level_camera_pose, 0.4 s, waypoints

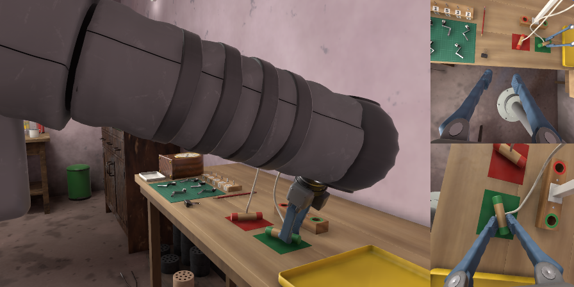R 179 331 769, -18 90 40, 67 -19 72, 20. L -167 111 954, 47 88 7, 35 -11 -93, 47. Camera 358, 0 14 99, 100 0 0
R545583442482590540567481572020 L458528488547588507535489407047

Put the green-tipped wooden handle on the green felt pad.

R545583442482590540567481572038
